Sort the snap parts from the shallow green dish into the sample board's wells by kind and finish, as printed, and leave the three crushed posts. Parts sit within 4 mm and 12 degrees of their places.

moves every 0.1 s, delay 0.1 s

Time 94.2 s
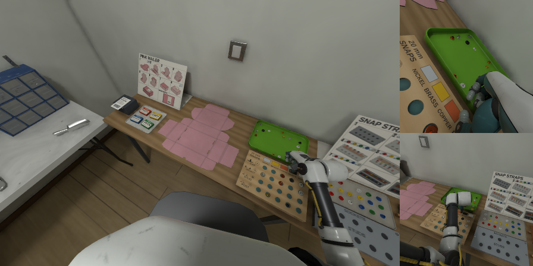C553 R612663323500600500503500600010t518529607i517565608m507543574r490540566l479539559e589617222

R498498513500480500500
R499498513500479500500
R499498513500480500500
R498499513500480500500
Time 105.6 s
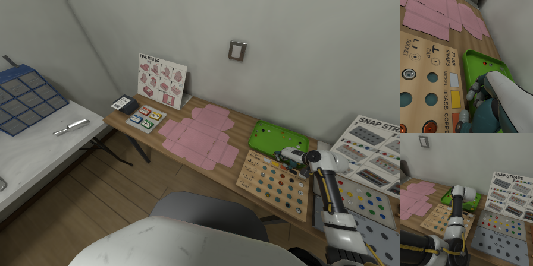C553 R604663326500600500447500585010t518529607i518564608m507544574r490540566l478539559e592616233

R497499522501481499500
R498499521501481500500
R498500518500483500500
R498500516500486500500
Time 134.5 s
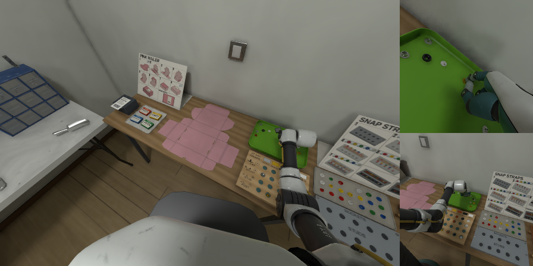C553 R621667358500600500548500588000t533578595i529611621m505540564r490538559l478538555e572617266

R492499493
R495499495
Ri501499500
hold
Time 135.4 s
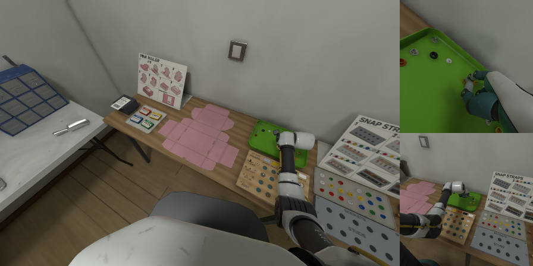C553 R618667356500600500548500588000t533578595i529609621m505540564r490538559l478538555e570619262

R488477507i500501500
R478480513
R469488519
R466495521
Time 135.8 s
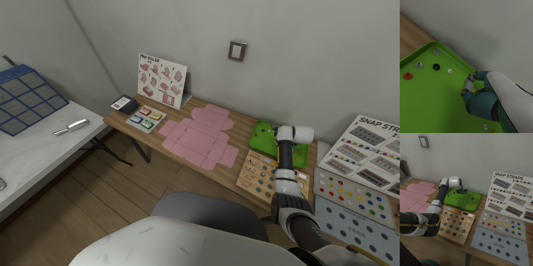C553 R612659359500600500548500588000t533578595i529610621m505540564r490538559l478538555e568619265

R468499519
R475501514
R482503509
R490502505
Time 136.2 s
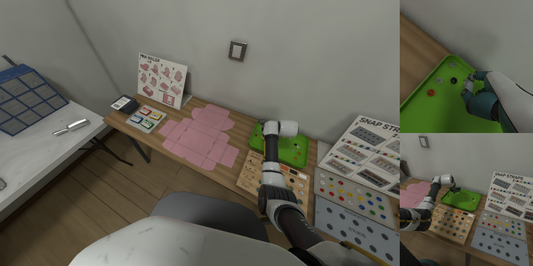C553 R601660366500600500548500588000t533578595i529610621m505540564r490538559l478538555e559618271

hold
R498499500
hold
hold
R495502502
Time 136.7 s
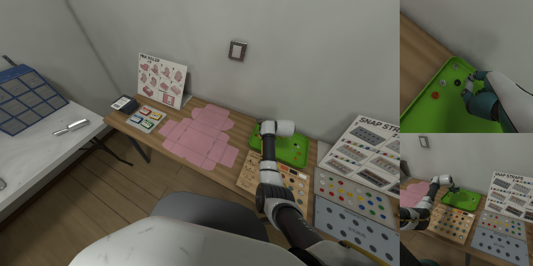C553 R599661367500600500548500588000t533578595i529610621m505540564r490538559l478538555e557617272

R491506503
R493509502
R497510500
R499509499
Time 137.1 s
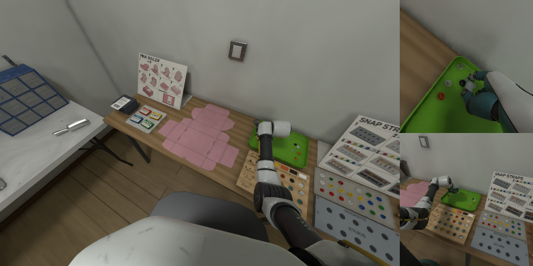C553 R597664368500600500548500588000t533578595i529610621m505540564r490538559l478538555e556617273

R499508499
R499505499
R499502500
R498500499
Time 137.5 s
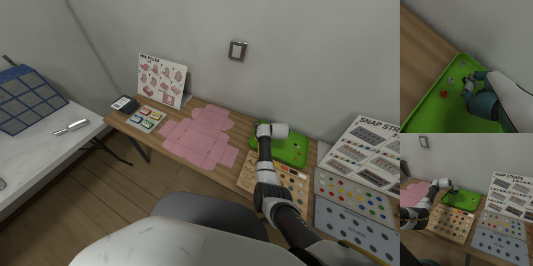C553 R597668369500600500547500588000t533578595i529610621m505540564r490538559l478538555e556617273

R498499497
R497499494
R496498493
R496498493i499499501
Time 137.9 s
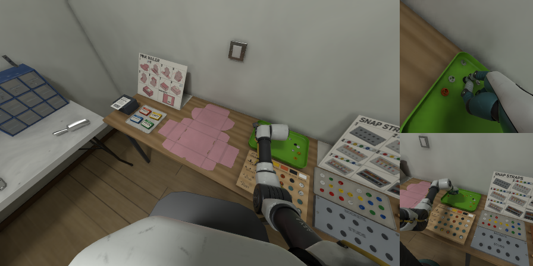C553 R597668367500600500548500588000t533578595i529611621m505540564r490538559l478538555e555618272

R496498493i499498501
R496499494
R497499496i500499500
hold
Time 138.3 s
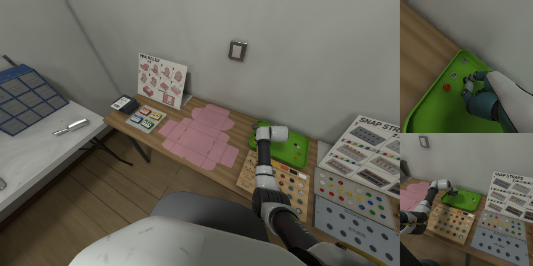C553 R595668365500600501547499588000t533578595i528611621m505540564r490538559l478538555e555620269

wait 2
Ri500498501
R499494499
R499485499
R493480495500498500500
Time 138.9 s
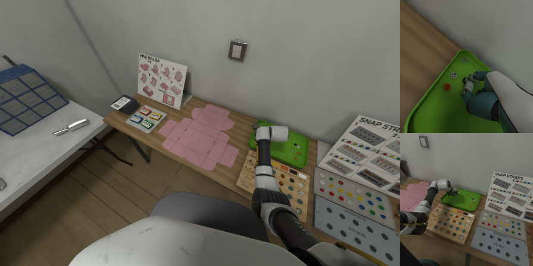C553 R595667365500600500548500588000t533578595i529609622m505540564r490538559l478538555e554620269

R484482488500495500500i500501499
R478489483500493500500
R479493484500493500500
R486497490500495500500
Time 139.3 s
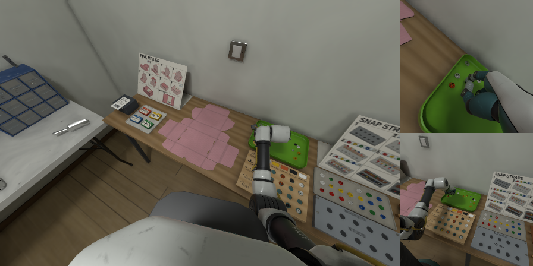C553 R589661360500600501541499591000t533578595i529609621m505540564r490538559l478538555e552623265

hold
R498499499
hold
hold
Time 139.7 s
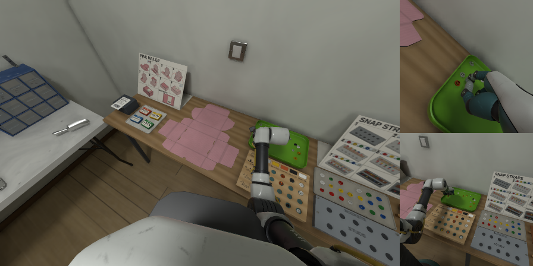C553 R587661358500600501538500592000t533578595i529610621m505540564r490538559l478538555e550624262

R495502501
R491505503
R492508502
R497509500
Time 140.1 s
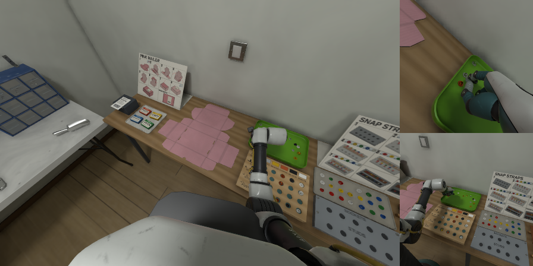C553 R585663359500600500538500592000t533578595i529610621m505540564r490538559l478538555e549624262

R499510499
R499508499
R499505500
R499503499
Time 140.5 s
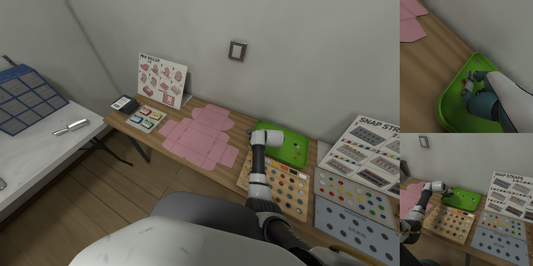C553 R585667359500600500538500592000t533578595i529610621m505540564r490538559l478538555e548624262

hold
R500499497i500499501
R502499495
R503499494
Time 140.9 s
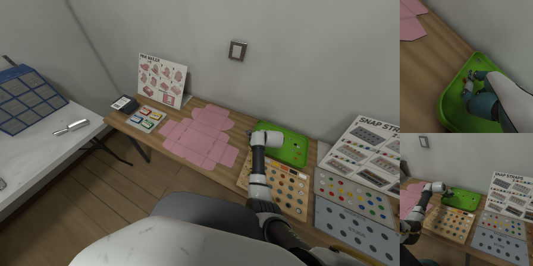C553 R585668359500600501538499592000t533578595i529611621m505540564r490538559l478538555e548624262

R502499495
R501499496
hold
hold
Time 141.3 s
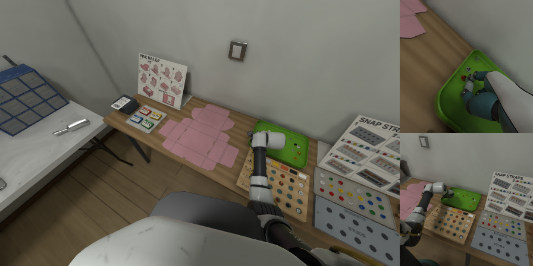C553 R586668357500600501538499592000t533578595i529610621m505540564r490538559l478538555e549625260

hold
R499492499
R499485500
R500479504500502500500
R501479507500504500500
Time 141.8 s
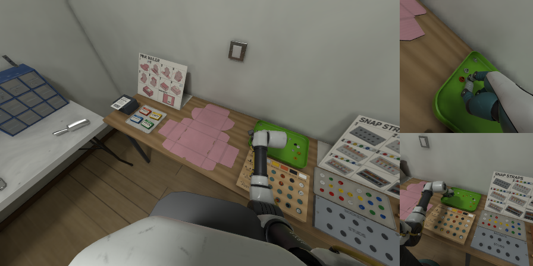C553 R586664357500600501539500592000t533578595i529609622m505540564r490538559l478538555e549625260

R501485509500505499500i500501500
R501493509500505500500
R500497506
R500498502500502500500
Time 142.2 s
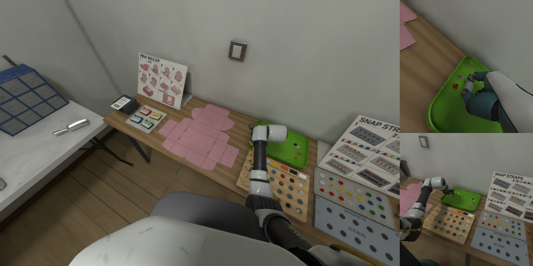C553 R587660361500600501545500589000t533578595i529610622m505540564r490538559l478538555e549623264

hold
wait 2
Rt500498502i499499500
Rt499484516i496499501m500500501
Rt494457529i491498501m500501505r500500502
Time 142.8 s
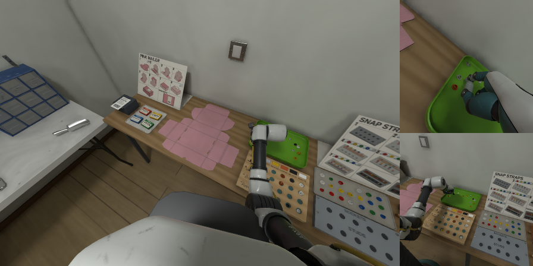C553 R587660361500600500546500589000t533578595i529610622m505540564r490538559l478538555e549623265

Rt489431529i491497502m501500506r500501503l501500502
Rt486428514i492496501m501502508r500502506l501501503
Rt487448501i494497501m500503506
Rt492472495m500503504
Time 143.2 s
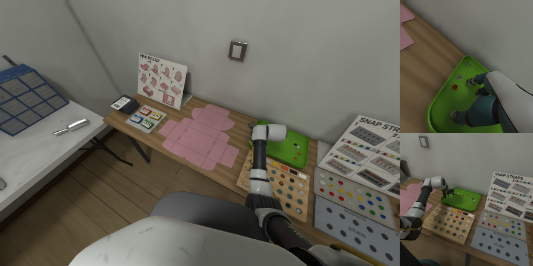C553 R587660361500600500546500589043t523516628i519607623m506541570r490538562l478538557e549623265

Rl501500501
Rr500501501l501500501
R499498500t500514501i500489502l500501502
R499499502500501500500t500516501i500489502l500501501
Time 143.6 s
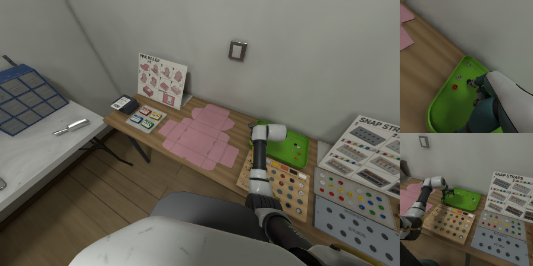C553 R587660361500600500546500589071t515488623i515606624m506544574r490540565l479538559e549623265

R500500504500502500500t500514499i500487501
R500501505500503500500t500509494i500489493
R501501506500504500500t500511486i500490489
R501501508500504500500t501510484i501489483
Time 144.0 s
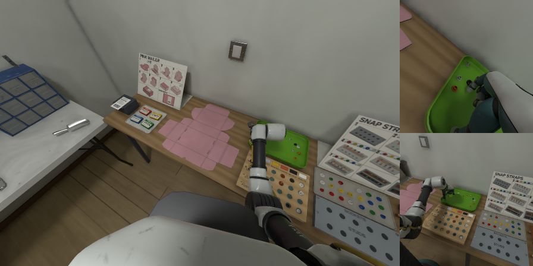C553 R587661362500600500548500588046t515505623i515589625m506544574r490540566l478539560e549622267

R501502509500505499500t501510488i501490488
R501502510500506499500t501512494i501489493
R501503510500506500500i501490498
R501502509501506500500t501507499i501495499
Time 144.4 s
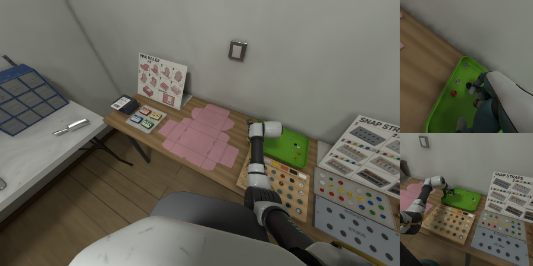C553 R588662366500600500554500584025t517519607i516575608m506544574r490540566l478539560e548620271

R501502508501505500500t500503498i501496498m500500499r500500499l501500499
R501502508500505499500t500498500i501495500m500499500r500500501l501500500
R501501507500504499500t500501500i500497500m500499500r500499500
R500501505500503500500t501507497i502488496m500500498r500500498l500500499
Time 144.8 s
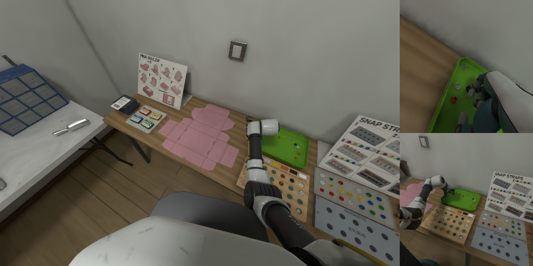C553 R589664370500600500560500580015t517526606i517568607m506544574r490540565l479539559e548617275

R500500504500503500500t500504500i500499500m500501500r501500500l500500501
R500500504t500503499i500496499r500501500l500500499
R500499503500502500500t501509498i501493498m500500498r500500498l500500498
Rt500499501i499503501m500500501r500500501l500500501
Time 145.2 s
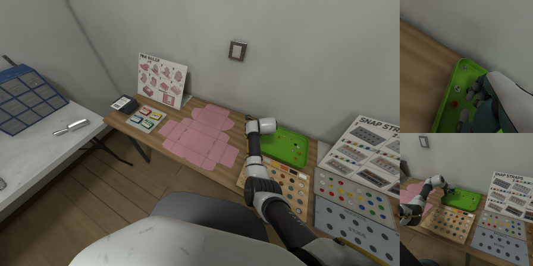C553 R590665372500600500564500577008t517530605i518562606m506544573r491540565l479539559e548615277

Ri499505502l500500501
Rr500500502
hold
R498499500
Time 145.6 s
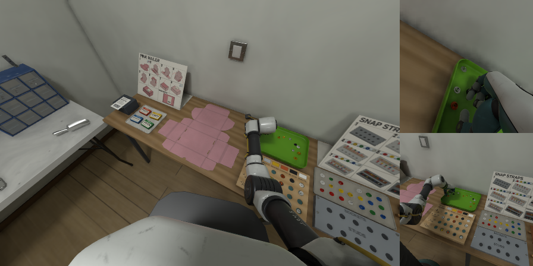C553 R590665373500600500564500576009t517529606i518565607m506544574r490540566l479539559e549615278

R496504503
R494510506
R495513504
R497512501
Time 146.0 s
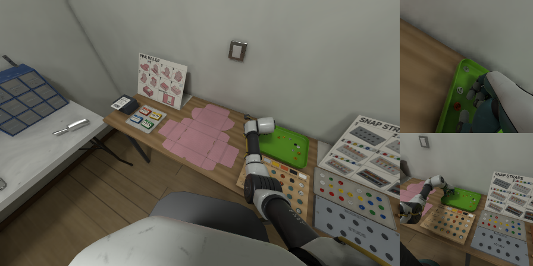C553 R589667374500600500564500577010t517529606i517565608m506544574r490540566l479539559e548614279

R499510500
R499506499
R499502499
hold
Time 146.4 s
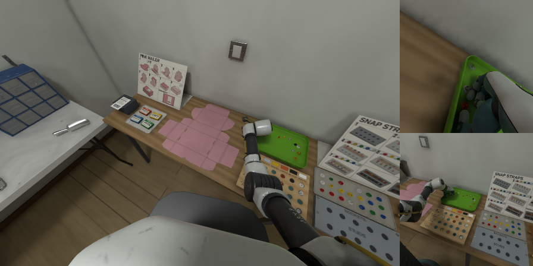C553 R588672375500600500564500577010t517529606i517565608m506544574r490540566l479539559e548613280

R499499499
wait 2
Rt500505500i500496500
hold
Ri500496501
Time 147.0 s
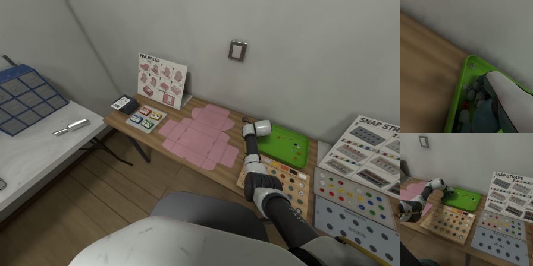C553 R588672375500600500564500577010t517529606i518565607m506544574r490540566l479539559e549613280

Ri500496501
Rt500501500i500496501
Rt500497500i501495500
Rt500499499i500499499
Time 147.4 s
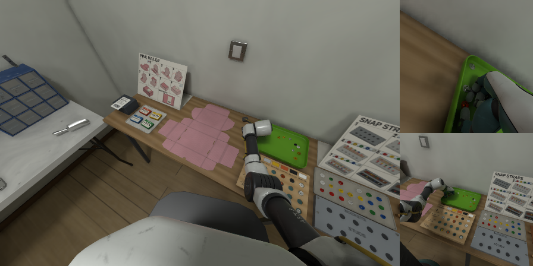C553 R589672375500600500564500577003t517533607i518560608m506544574r490540566l479539559e549613280

Rt501503498i501497498m500500497r500500497l500500498
Rt501505498l501500497
Rt501506498i501497499m500500497r500500497
Rt500505498i500496499m500500497r500500497l501501497
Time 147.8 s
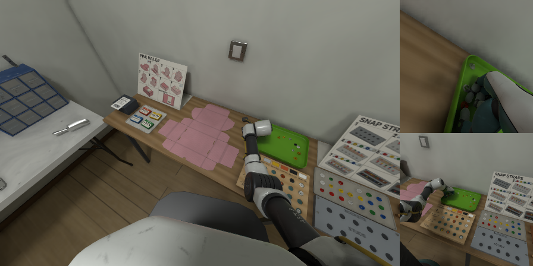C553 R589672375500600500564500577004t518533606i519559607m506544572r490540564l479539558e549613280

Rm500500497r500500497
Rm500500497r500500497l500500498
R499498499i501496498m500500497r500500497l500500498
R499490499
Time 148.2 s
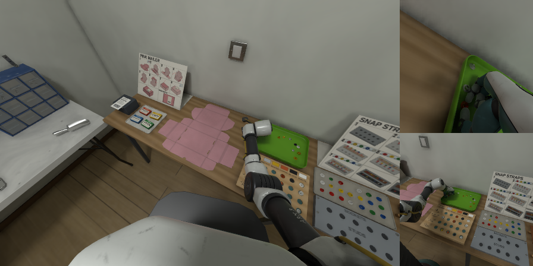C553 R588672375500600500564500577003t518533606i518559608m506544569r490540561l479540555e549613280

R499481497m500500497r500501497l500501498
R500474487501498500500
R501474471500497500500m500500497l500501498
R502483455500495500500m500501498r499501499
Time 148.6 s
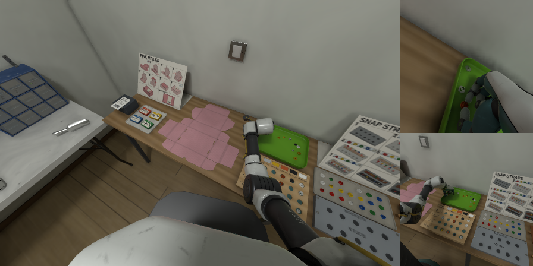C553 R588666372500600500564500577003t518533606i518559608m506544565r491541558l479541552e548615277

R502492446500495500500
R503498442500494500500
R504498442499494500500m500500499r500501499l500501499
R503499442499494500500
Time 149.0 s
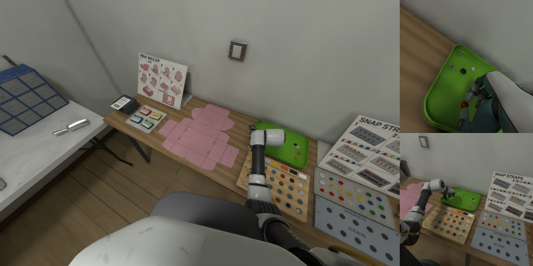C553 R590662353500600501558499581004t518533606i518559608m506545563r490542557l478541551e548626258

R503499442500494500500
R503499442500494500500
R503499442499494500500
R503500442499494500500
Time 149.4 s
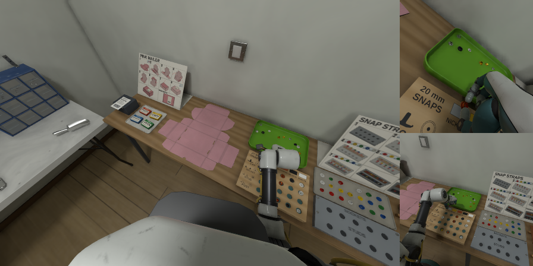C553 R591662329500600501551499586004t518533606i518559608m506545563r490542556l478542550e552631234

R503500442500494500500
R503499444500494500500
R503500448499495500500
R502502456499496501500
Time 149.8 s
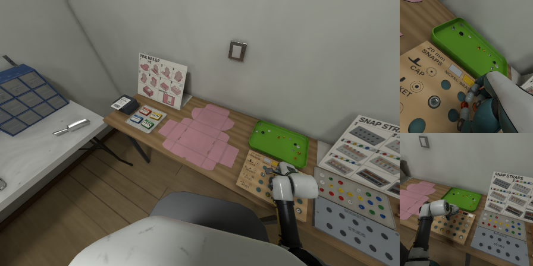C553 R593663306501600501543499590004t518533606i518559608m506545563r490542556l478542550e563626206

R501505466500496501500
R500509480
R499511492
R499507500
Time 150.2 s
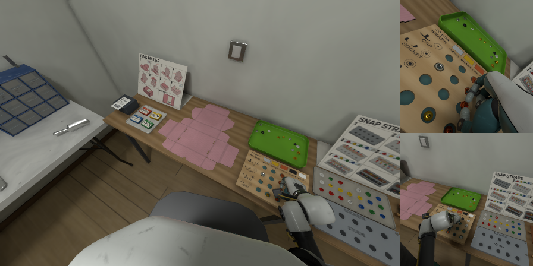C553 R593665291500600501539499592004t518533606i518559608m506545563r490542556l478542550e574614189

hold
R499500501
hold
hold
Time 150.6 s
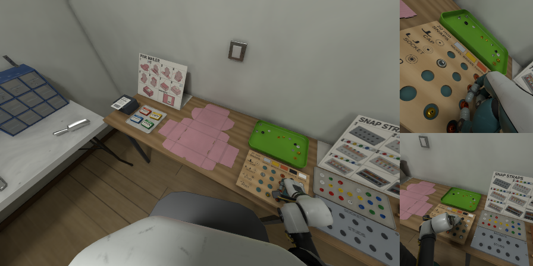C553 R594667290500600501539499592004t518533606i518559608m506545563r490542556l478542550e573614188

hold
hold
R499499503
hold
hold
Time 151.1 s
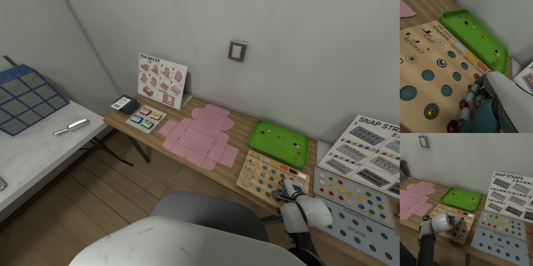C553 R593667291500600501539499592004t518533606i519559608m506545563r490542556l478542550e573615189

R500499501
hold
hold
R499500501t500502499i500498499
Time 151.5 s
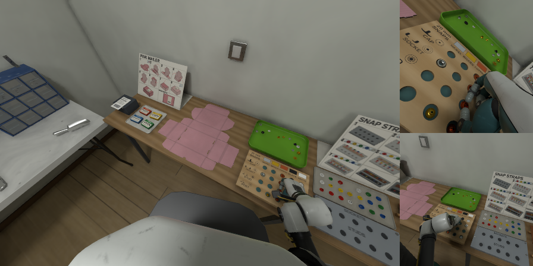C553 R594667291500600501539500592004t518533606i518559608m506545563r490542556l478542550e573615189

Rt501500500i500499500
Rt500498500i500502500
R500499502t500495501i500505500
R502492504t499493501i499508500m500499503r500499502l500499501
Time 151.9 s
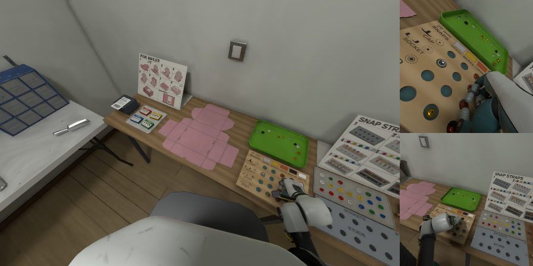C553 R594667291500600501539499592005t518532606i518560608m506545563r490542556l478542550e573615189

R506485508500499500500t500496500i499507500m500499506r500498506l501498505
R516486520500497500500t500499499i499503500r500499505l500498504
R527492532499495500500m500500506r500499503l501498506
R534496540499494500500m500500506r500500502
